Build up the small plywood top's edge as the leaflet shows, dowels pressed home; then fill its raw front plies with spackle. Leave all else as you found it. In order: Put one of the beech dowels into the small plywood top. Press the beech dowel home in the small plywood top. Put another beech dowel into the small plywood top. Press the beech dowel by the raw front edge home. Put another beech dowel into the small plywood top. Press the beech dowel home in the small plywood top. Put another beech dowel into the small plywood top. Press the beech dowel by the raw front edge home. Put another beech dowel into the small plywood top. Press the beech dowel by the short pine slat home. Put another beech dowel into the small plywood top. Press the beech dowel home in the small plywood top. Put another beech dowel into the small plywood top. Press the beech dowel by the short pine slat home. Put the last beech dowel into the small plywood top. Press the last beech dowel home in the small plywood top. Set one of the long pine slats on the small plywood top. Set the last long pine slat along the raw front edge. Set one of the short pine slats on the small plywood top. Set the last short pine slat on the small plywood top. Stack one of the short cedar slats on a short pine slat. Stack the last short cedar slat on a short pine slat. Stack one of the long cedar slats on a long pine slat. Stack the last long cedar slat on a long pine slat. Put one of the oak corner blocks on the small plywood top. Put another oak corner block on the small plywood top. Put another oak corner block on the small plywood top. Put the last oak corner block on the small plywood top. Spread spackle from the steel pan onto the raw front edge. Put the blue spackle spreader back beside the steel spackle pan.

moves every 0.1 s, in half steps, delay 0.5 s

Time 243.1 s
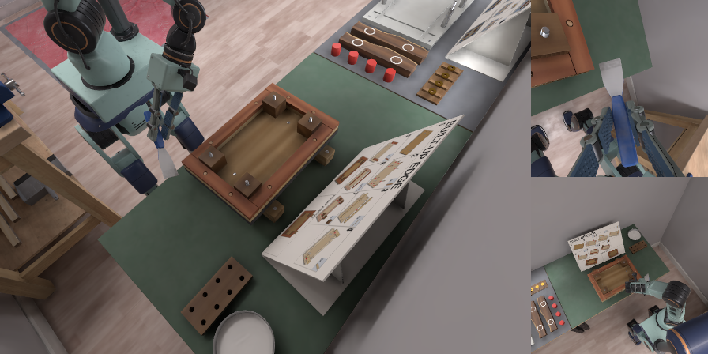C561 R423641367457576452450436442025e409514414

R500500500
R502500499
R515500493
R527500491
R531500498
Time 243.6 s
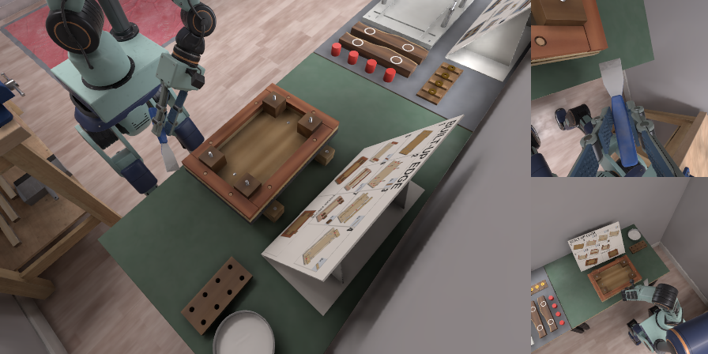C561 R423647373454573450453432444025e417517418

R527500510499500498500
R523498519499498498500
R523498523
R523500523499498498500
R521502523498498497500
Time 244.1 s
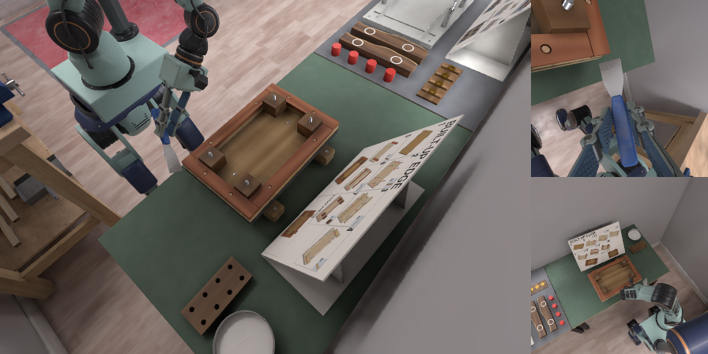C561 R426647372454573450453432444025e419518418

R522500524
R523500526499498498500
R525500529
R530500534499498498500
R532500537
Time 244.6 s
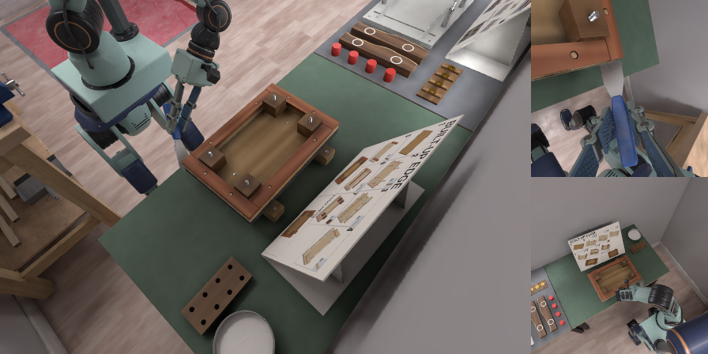C561 R432646376455573449453432444025e421519420

R533500539499498498500
R533500539
R533500539
R535502539
R535500539499498498500
